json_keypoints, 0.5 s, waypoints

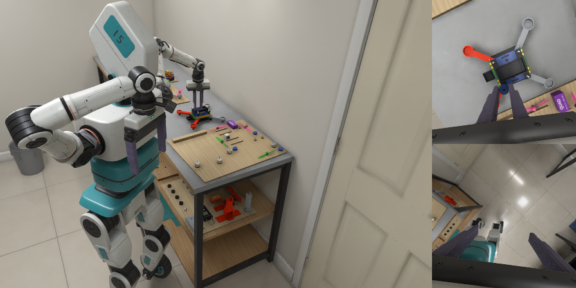R 318 -193 403, 0 0 -100, 0 -100 0, 128. L -23 704 102, 1 0 -100, 75 67 0, 24. Base. Camera 881 -875 1020, -37 75 -54, 89 46 3
{"right": {"points": [317.9, -193.6, 523.1, 317.9, -119.5, 403.2, 317.9, -267.5, 403.0]}, "left": {"points": [-23.3, 704.2, 222.3, -6.2, 718.6, 102.3, -39.1, 689.2, 102.2]}, "base": [0.0, 0.0, 0.000]}

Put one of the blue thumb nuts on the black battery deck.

{"right": {"points": [317.9, -193.7, 523.1, 317.9, -119.6, 403.1, 317.9, -267.6, 403.0]}, "left": {"points": [-23.1, 704.1, 206.7, -15.1, 710.6, 86.7, -30.1, 697.3, 86.6]}, "base": [0.1, -0.1, 0.000]}
